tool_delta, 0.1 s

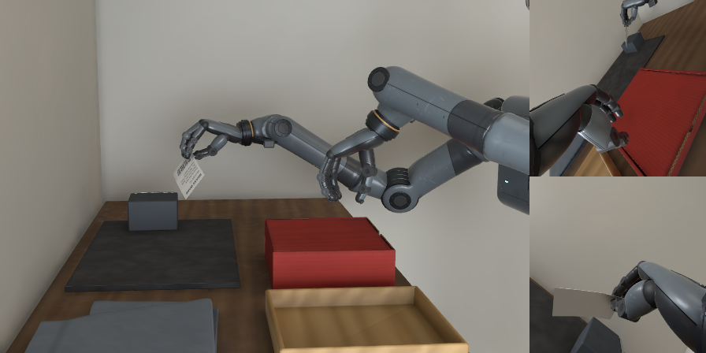R -181 255 1822, -71 68 -19, -65 -74 -18, 0, tips 17 41 122, 24 51 124, 6 55 124, -13 49 121. L 158 274 1417, -4 100 -2, 93 3 -37, 29, tips 17 -24 123, 26 -69 124, 6 -69 124, -15 -70 121. Base. Camera 454, 0 17 99, 100 0 0

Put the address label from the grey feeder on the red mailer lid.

R552485482500514487500t503522490i499484493m500492497r500498500 L500500500t500500500i500500500m500500500r500500500 B500500500
